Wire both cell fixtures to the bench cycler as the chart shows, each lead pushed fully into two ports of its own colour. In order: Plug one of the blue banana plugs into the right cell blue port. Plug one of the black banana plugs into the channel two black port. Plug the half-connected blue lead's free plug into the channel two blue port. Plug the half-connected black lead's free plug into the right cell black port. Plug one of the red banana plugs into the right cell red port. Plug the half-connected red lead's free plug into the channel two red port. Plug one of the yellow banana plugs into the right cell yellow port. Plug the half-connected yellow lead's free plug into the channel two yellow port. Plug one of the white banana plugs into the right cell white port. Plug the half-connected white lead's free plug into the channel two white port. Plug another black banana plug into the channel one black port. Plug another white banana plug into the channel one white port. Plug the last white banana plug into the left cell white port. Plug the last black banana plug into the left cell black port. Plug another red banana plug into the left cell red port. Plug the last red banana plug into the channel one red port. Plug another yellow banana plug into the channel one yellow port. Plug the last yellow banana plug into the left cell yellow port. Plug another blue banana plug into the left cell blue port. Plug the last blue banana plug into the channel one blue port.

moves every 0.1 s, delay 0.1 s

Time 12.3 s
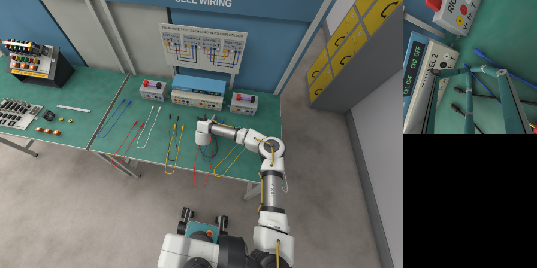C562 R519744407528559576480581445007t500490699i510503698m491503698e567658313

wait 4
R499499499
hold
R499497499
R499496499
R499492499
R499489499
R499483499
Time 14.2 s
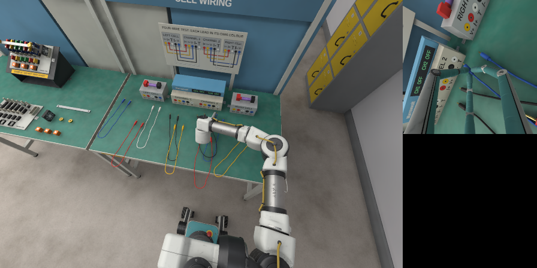C562 R520736408529556578481583448007t500491699i509504699m491504699e568653313

R504490510521500492500
R509491507519499493500e489502502
R516493503515499495500e493492501
R525494498508498497500e508485498
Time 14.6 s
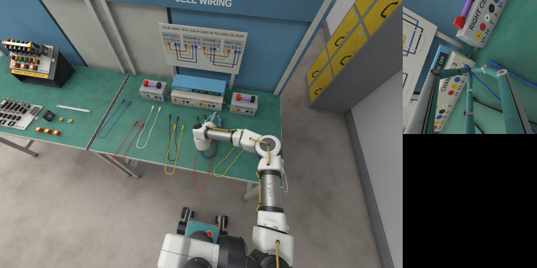C562 R522732412532534588488594468007t500491699i509505699m491504699e564655314

R533495494503497498500e522486495
R539496491499497499500e535487491
R541496490499497500500e538487489
R541497490498497501500e539487487
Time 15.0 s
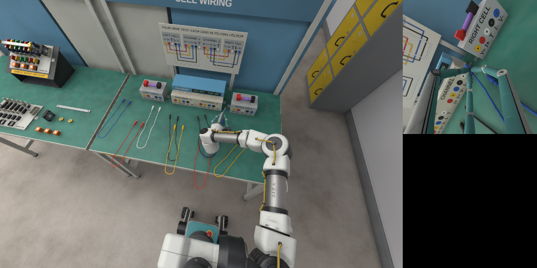C562 R534731411530529591491596472007t500491699i509505699m491504699e569650312

R541497490498497501500e538488486
R541497491498497500500e538488484
R541497490498497500500e534487484
R540496490498496500500e525477485
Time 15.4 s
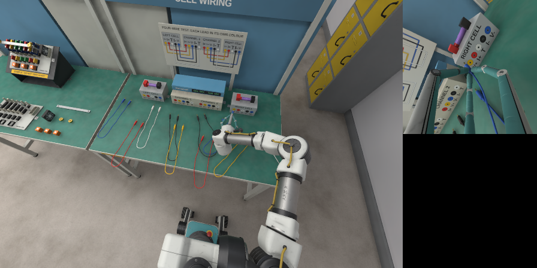C562 R548730408526532591491595470007t500491699i509505699m491504699e582645308

R539496490498496501500e511469489
R539496491498496501500e493459494
R539496491498497500500e482455498
R539495491497499500500e491463493
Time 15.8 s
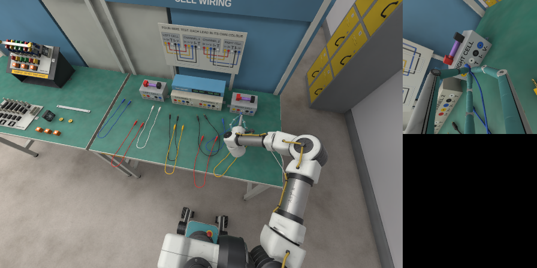C562 R559730405522533592492594468007t500491699i509505699m491504699e588635304

R530494493497500500500
R517496495497501500500
hold
hold
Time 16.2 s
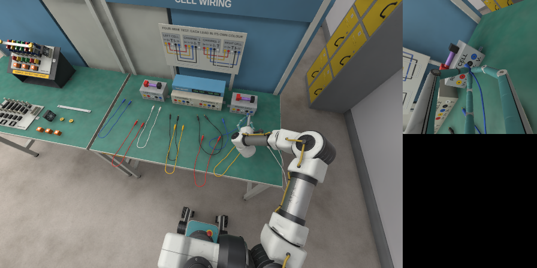C562 R570730404521536591492593465007t500491699i509505699m491504699e586626303

hold
hold
hold
hold
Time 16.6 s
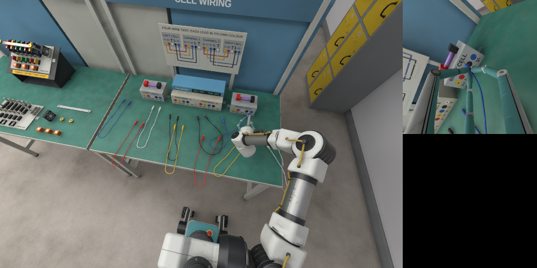C562 R571730404521537591492593464007t500491699i509505699m491504699e586626302

hold
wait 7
R498488493e516499491
R496477487t500498500i500501500m500501500e527497484
R488471482498500500500t500496501i503502501m498502501e533495479
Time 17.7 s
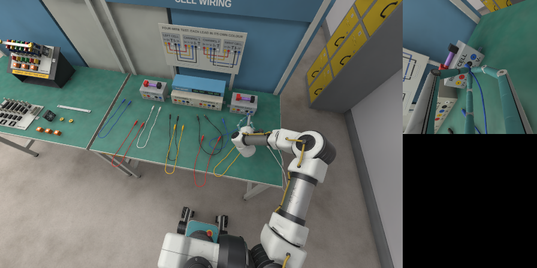C562 R570729403521537591492593464007t500491699i509505699m491504699e587625302

R478472481496499501500t500495501i504502501m496503501e528496481
R463480481492499502500e521502487
R452485482490498502500t500498500i502501500e513507494
R445488482488498503500e501504501
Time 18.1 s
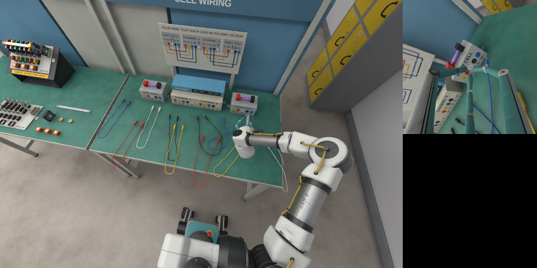C562 R564720397520541589491591460016t500486700i513507700m488507700e596623295

R441490482487498503500e487496507
R441490482487498503500e477486509
R441491482487498503500e473485510
R442491482487499503500e471485510
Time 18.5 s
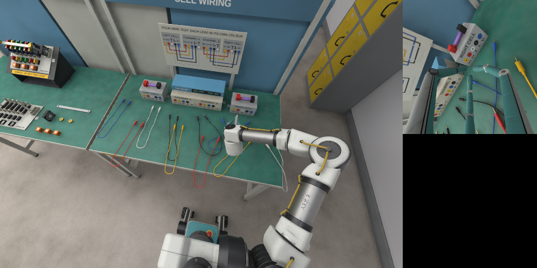C562 R545718390517554582490584447018t500485699i513507700m487507700e593622297

R445491482487499503500e474489509
R461493487491499502500e482493506
R479496493
hold
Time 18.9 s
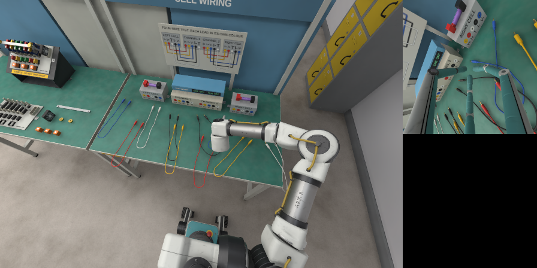C562 R527716383515566574488575435018t500485699i513507700m487507700e584617300

hold
hold
hold
R510501504501508500500
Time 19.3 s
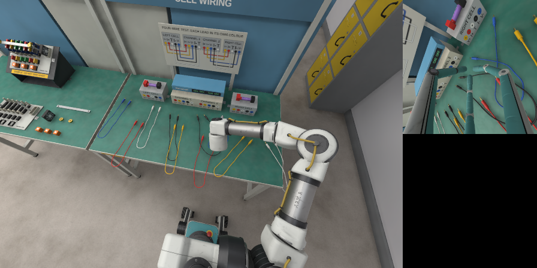C562 R526716383514567573488575434018t500485699i513507700m487507700e583617300

R520504508501515499500
R528507512502521498500
R530507513502523498500
R531507513503524498500e483513512
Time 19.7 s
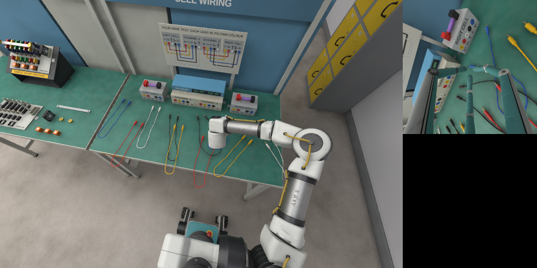C562 R534718386527566571478576438018t500485699i513507700m487507700e581619301

R531506513503524498500
R531507513503523498500
R531506514503523498500
R532506514503523498500
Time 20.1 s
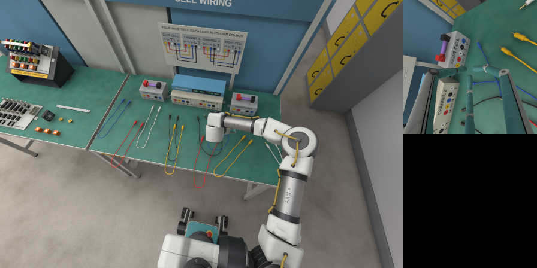C562 R546720390547563562464578449018t500485699i513507700m487507700e576623305

R531507514503523498500
R529509514503523498500
R527513513502522498500
R523520510502516498500
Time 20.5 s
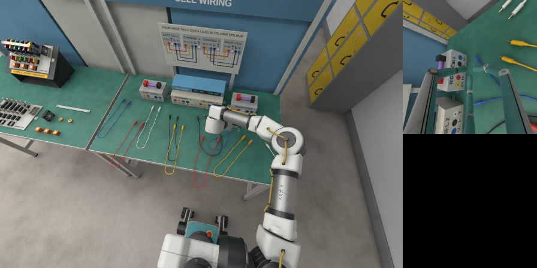C562 R558722394563560549453580463018t500485699i513507700m487507700e571630309

R519527507
R515534505
R511535503
R507527502
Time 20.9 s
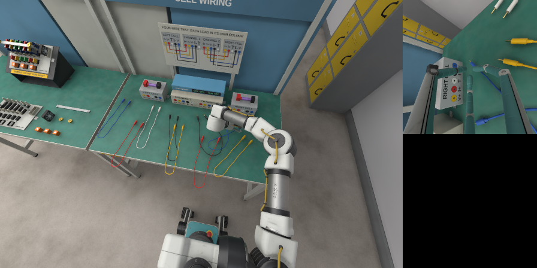C562 R565732396569559542450581469018t500485699i513507700m487507700e568640311

hold
hold
hold
R505503502
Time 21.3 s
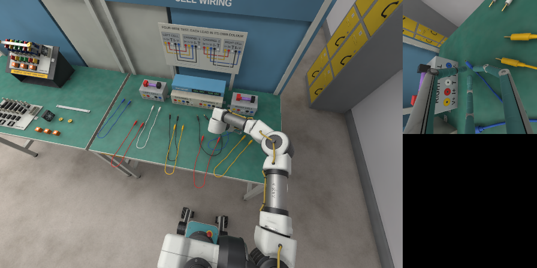C562 R567737397569558543450581469018t500485699i513507700m487507700e568644312

R511508506
R515511508
R514511507500499500500e508517499
R510509505e508516499
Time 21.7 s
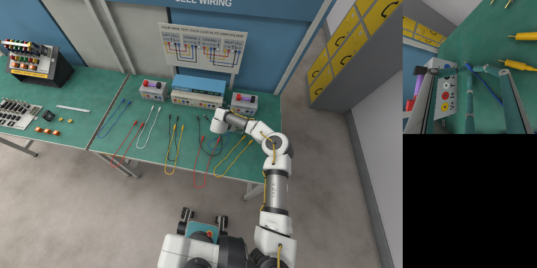C562 R570741399569559543450581469018t500485699i513507700m487507700e568646312

R505508502
R501505501
hold
hold
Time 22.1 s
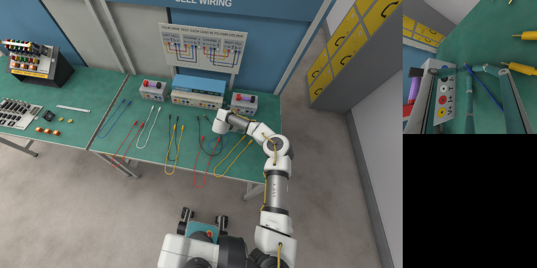C562 R572743401569559543450581469016t500485699i514506699m488506699e570650312

Rt500503500i497501500m502500500
Rt500505500i496500500m504500500
Ri496500500
Rt500502499i497500499m504500499
Rt500501499i497500499m503500499
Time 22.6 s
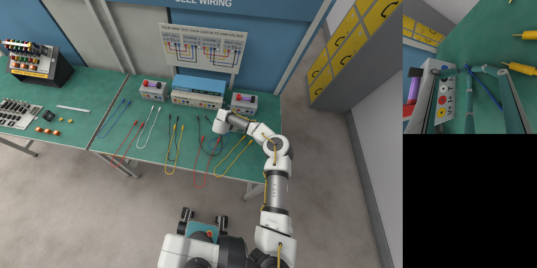C562 R572743401568559543450581469009t500489699i511504699m490504699e570650312

Rt500502499i496500499m504499499
R499499499i497500500
hold
Rt500501500
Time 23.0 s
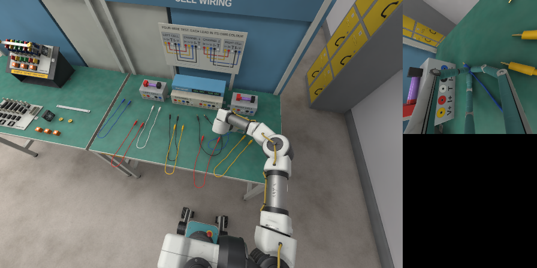C562 R572743401568559543450581469006t500490698i509503699m492503699e570650312

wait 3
R499497499
R499496499
R499495499i497500499
R499492500
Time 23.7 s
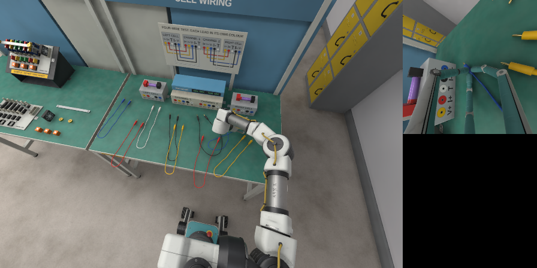C562 R572743400568559543450581469006t500491699i509504699m492504699e570650312

R499489500
R500483499
R500480499
R499483499
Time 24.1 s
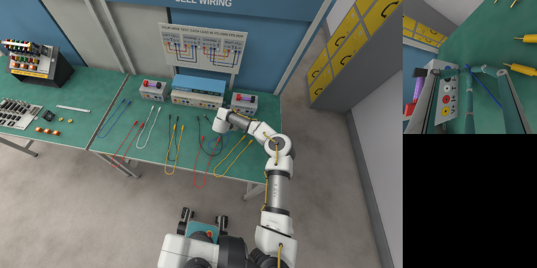C562 R572740400568559543450581469006t500491699i509504699m492504699e571648311

hold
hold
hold
R499487498
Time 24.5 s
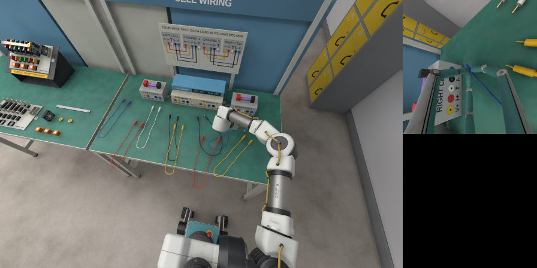C562 R572737401568559543450581469006t500491699i509504699m492504699e572646311

R500478497500499500500
R502474496500493500500
R503480494501486499500
R505488494501481499500
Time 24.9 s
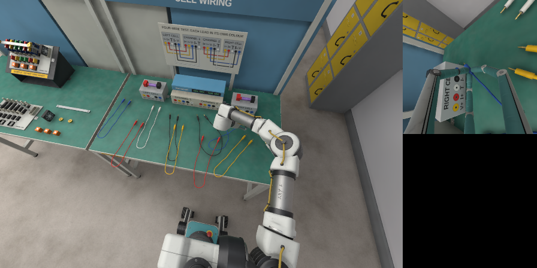C562 R573731400567559546452581467006t500491699i509504699m492504699e574642310

R506493494501478499500
R506496495501478499500
R507497496501477499500e534487480
R506497496501477499500e533488479
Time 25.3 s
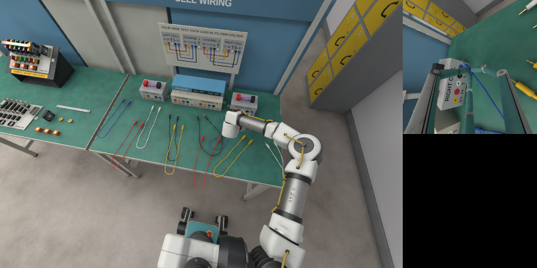C562 R574728400554557562463582457006t500491699i509504699m492504699e586635304

R507496496501477499500
R506498495501477500500e541499473
R507498496501477500500e546506469
R507499497501477500500e547514467
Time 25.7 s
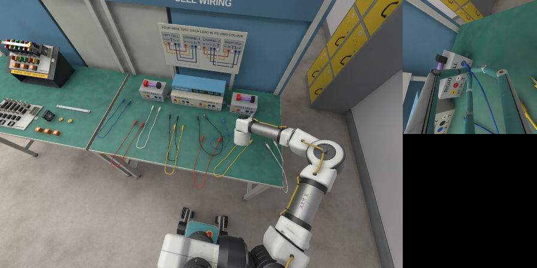C562 R575728400538556574474583450006t500491699i509504699m491504699e598631297

R507501499501478499500e543517468
R506505503501484499500
R504509507501490499500
R502513512
